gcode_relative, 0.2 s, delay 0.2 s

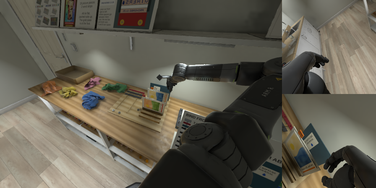R 313 -593 221, -5 -15 -99, 72 -69 7, 14, tips 15 32 124, 23 61 125, 6 61 125, -10 40 66, -21 39 59. L 275 381 344, 0 0 -100, -87 -50 0, 96, tips 15 12 123, 21 -106 124, 4 -106 125, -13 -107 122, -28 -104 102. Base. Head -43 39. Camera 52 -59 621, 57 -53 -62, -68 -73 0

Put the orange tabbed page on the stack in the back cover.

T1 G91 G1 X30.4 Y-0.4 Z1.3 A0.8 B0.9 C-8.2 S14.4
